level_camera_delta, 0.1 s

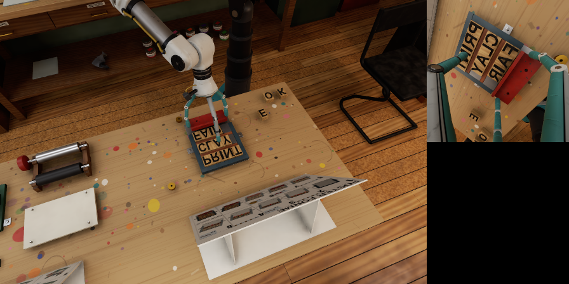R -29 784 581, 10 96 -28, -32 29 90, 159, tips 0 -85 199, 75 43 199, -75 43 199. Base. Camera 839, -2 84 54, 100 3 0

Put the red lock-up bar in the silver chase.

R500504499504500500485t500500500i464493504m536493504 B500500500
